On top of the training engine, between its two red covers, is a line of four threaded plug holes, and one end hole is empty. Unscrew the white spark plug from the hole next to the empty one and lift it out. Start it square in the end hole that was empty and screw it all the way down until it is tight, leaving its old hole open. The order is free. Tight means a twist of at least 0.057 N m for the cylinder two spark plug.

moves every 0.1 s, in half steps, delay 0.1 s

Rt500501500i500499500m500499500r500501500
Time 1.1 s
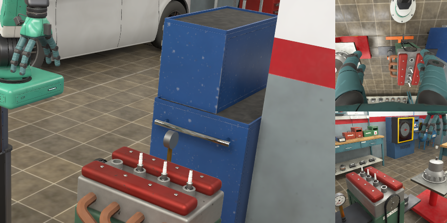C519 R407616661500600500553500585126t518426647i518574647m482574647r482426647e377539729

R510504497500512500500t500512500i500488500m500488500r500512500
R524510495500528500500
R543522492499554498500t500510499i500490499m500490499r500510499
R561530489498576499500t500506499i500490499m500490499r500510499
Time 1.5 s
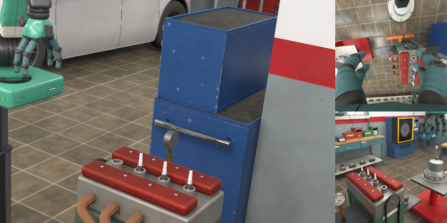C519 R411618660500600500567500574106t518439647i518561647m482561647r482439647e379540727

R574538490497596497500t500505500i500489500m500489500r500511500
R580542490496606499500t500505500i500488500m500488500r500512500
R583544493496610499500t500507500i500488500m500488500r500512500
R582546496496610499500t500508500i500488500m500488500r500512500
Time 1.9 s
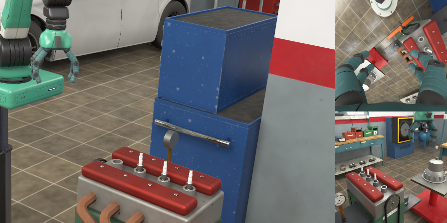C519 R426626659500600497599501517085t518446646i518547647m482547647r482453647e387544722

R582548498496612499500t500509500i500488500m500488500r500512500
R581550500496612499500t500509500i500488500m500488500r500512500
R582550502496612499500t500509500i500488500m500488500r500512500
R583552506496614501500t500509500i500488500m500488500r500512500
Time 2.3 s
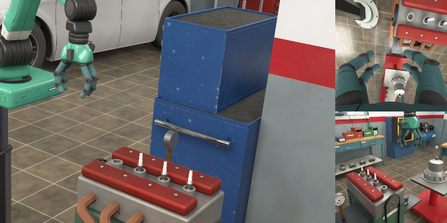C519 R442635659497600496584500446059t518458646i518533647m482533647r482467647e398549717

R584552510497612503500t500512500i500489500m500489500r500511500
R586556511499614502500t500512500i500495500m500495500r500505500
R589560512499614502500t500512500i500497500m500497500r500503500
R593564511499618502500t500501500i500496499m500496499r500504499
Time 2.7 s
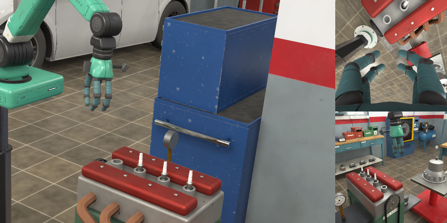C519 R458646661492600499525501403035t518472647i518524647m482524647r482476647e411559711

R597568512499622502500t500510497i500481494m500481494r500519494
R597570512499622502500t500503500i500499500m500499500r500501500
R593572511501616504500t500513496i500486495m500486495r500514495
R579564509501602502500t500500502i500509503m500509503r500491503
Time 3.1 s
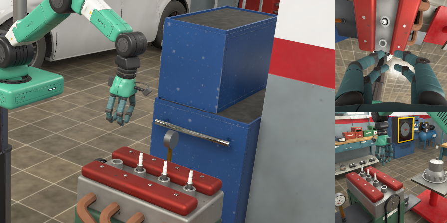C519 R476659664491599505449500414018t518480645i518514644m482514644r482486644e426575706

R568558506502588501500
R551546504502568499500t500495502
R538536502502550499500
R523522502500530500500
